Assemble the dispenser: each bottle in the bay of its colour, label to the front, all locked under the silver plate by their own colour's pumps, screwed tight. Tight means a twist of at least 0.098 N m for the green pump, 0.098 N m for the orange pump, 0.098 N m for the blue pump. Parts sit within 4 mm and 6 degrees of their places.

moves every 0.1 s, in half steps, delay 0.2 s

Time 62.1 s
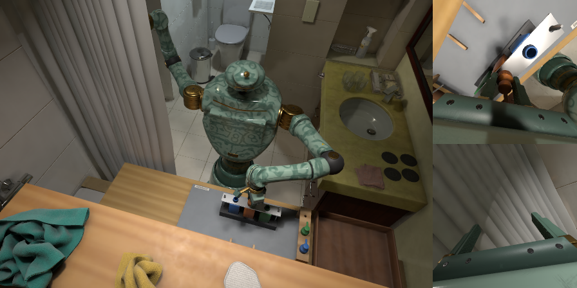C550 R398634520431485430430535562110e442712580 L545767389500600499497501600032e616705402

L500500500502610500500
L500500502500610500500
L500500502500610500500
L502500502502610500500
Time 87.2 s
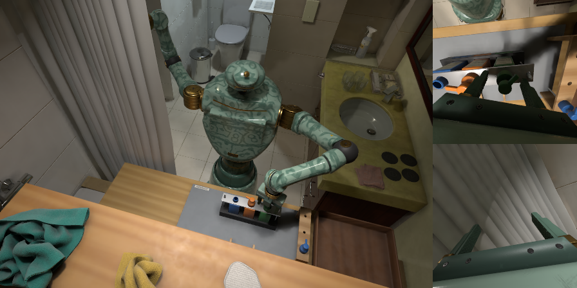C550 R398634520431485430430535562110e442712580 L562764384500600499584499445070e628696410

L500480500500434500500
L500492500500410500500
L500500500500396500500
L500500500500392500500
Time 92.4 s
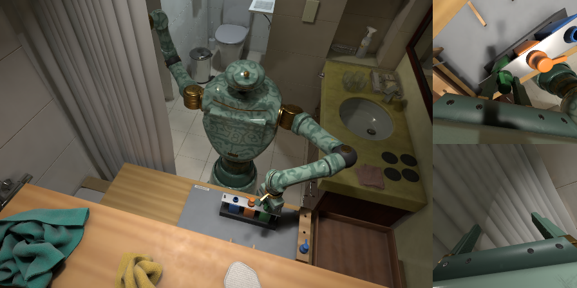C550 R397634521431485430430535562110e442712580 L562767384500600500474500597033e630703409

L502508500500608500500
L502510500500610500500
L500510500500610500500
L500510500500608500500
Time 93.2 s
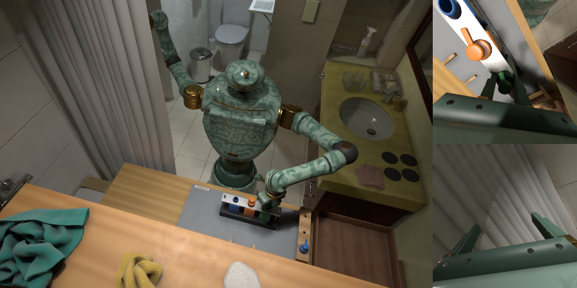C550 R397634521431485430430535562110e442712580 L562767384500600499596500529033e629699409

L500510498500552500508
L500510500500528500500
L500508500
L500508500500504500500
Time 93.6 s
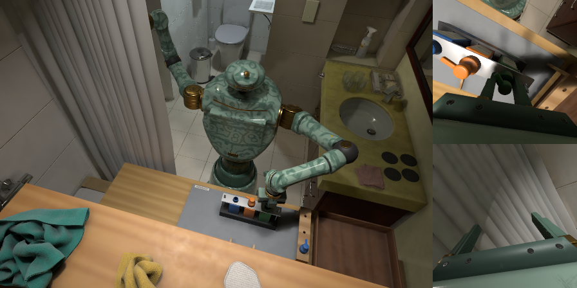C550 R398634521431485430430535562110e442712580 L562768384500600500600500491033e629698409

hold
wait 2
L500508500500500500508
hold
hold
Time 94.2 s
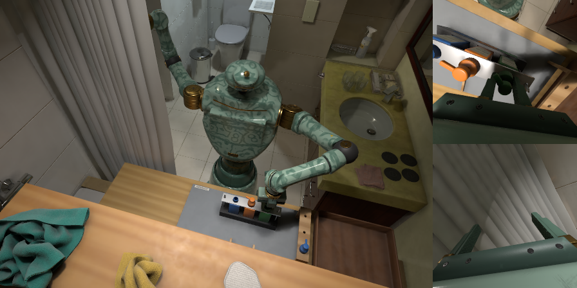C550 R398634521431485430430535562110e442712580 L562768384500600499599500490033e628698409

L500504500500500500505
L500500500500500500516
L500498500
hold
hold
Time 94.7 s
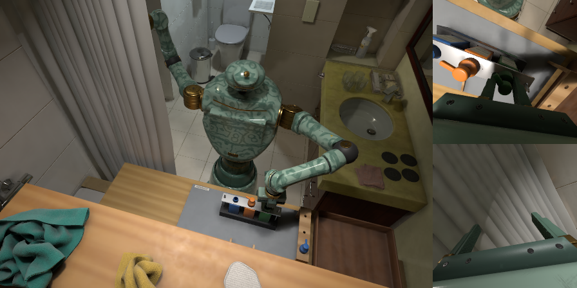C550 R398634520431485430430535562110e442712580 L562768384500600499599500490049e628698409

L500498500
L500486500
L500470500e498478506
L500450500
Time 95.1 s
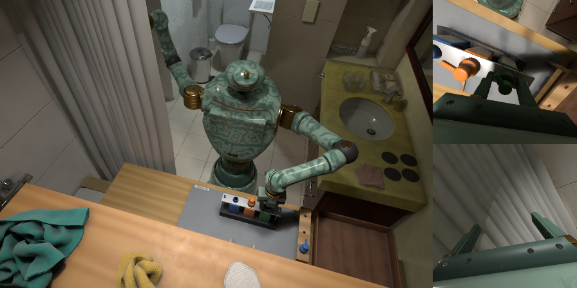C550 R398634520431485430430535562110e442712580 L562767384500600499599500490049e628697409

L502440498500494500500
L511448485500472500500
L525466469500448500500
L534482454500426500500
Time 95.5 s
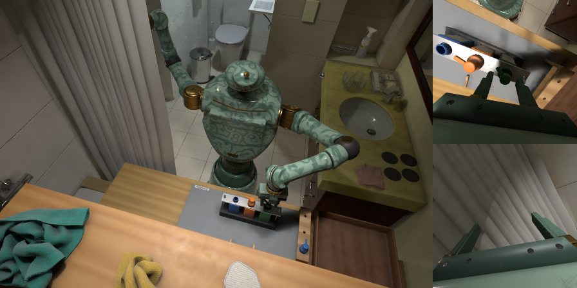C550 R397634521431485430430535562110e442712580 L563757384500600499600500493049e629692412

L540490448500412500500
L543494446500404500500
L543494444500404500504
L543496444500404500500
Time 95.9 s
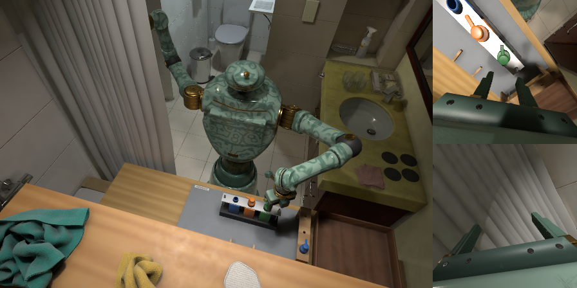C550 R398634520431485430430535562110e442712580 L570753374500600500589500546049e631693413

L541498444498404500500
L541500444498404500500
L541500444498406500500
L542502446500406500500
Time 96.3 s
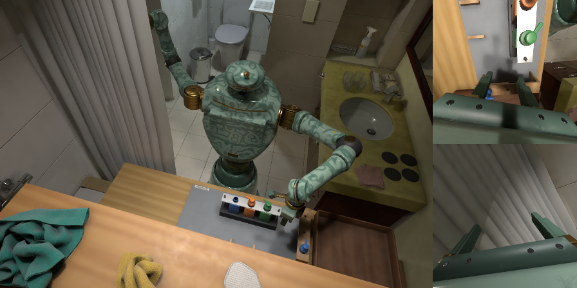C550 R398634520431485430430535562110e442712580 L580753361500600500530500595053e632695412

L542504446500406500500
L542508446498408500500
L540512448498412500500
L536518454498422500500
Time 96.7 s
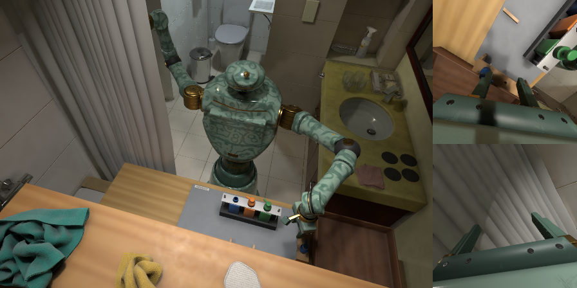C550 R398634520431485430430535562110e442712580 L589754350500600500463500593053e630698410

L528524461500434500500
L519524475500456500500
L509520488498478500500
L504512496498492498500
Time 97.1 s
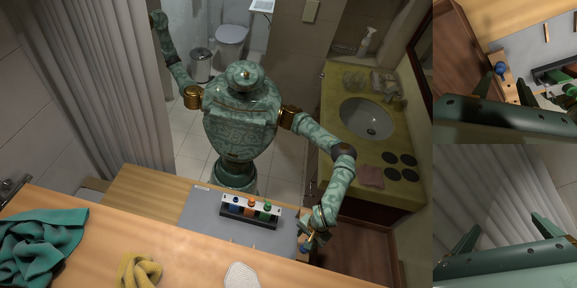C550 R398634520431485430430535562110e442712580 L595758342500600500426500568053e626701407

L502506500
L500502500500500500500
hold
L500500500
